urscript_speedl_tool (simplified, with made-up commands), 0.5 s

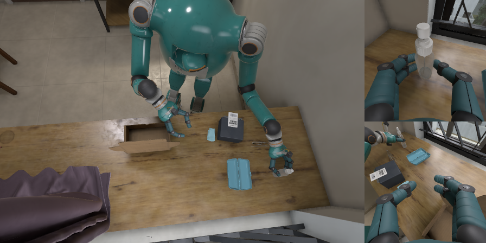R 47 769 232, 64 57 -52, -63 0 -78, 36, tips 0 -27 146, 12 26 147, -12 26 147. L 535 917 68, 33 47 -82, -93 0 -37, 28, tips 0 22 145, 12 -23 146, -12 -23 146. Base. Camera 1354, 5 94 33, 100 -5 0

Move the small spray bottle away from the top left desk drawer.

right: speedl(in_tool([0.000, 0.000, 0.000, 0.00, 0.00, 0.00]), a=5)
right: rq_move(183)
right: set_thumb([0.000, 0.000, 0.000])
right: set_index([0.000, 0.000, 0.000])
right: set_middle([0.000, 0.000, 0.000])
left: speedl(in_tool([0.067, 0.001, -0.035, 0.00, 0.00, 0.00]), a=5)
left: rq_move(227)
left: set_thumb([0.000, 0.000, 0.000])
left: set_index([0.000, 0.000, 0.000])
left: set_middle([0.000, 0.000, 0.000])
set_base([0.000, 0.000, 0.000])
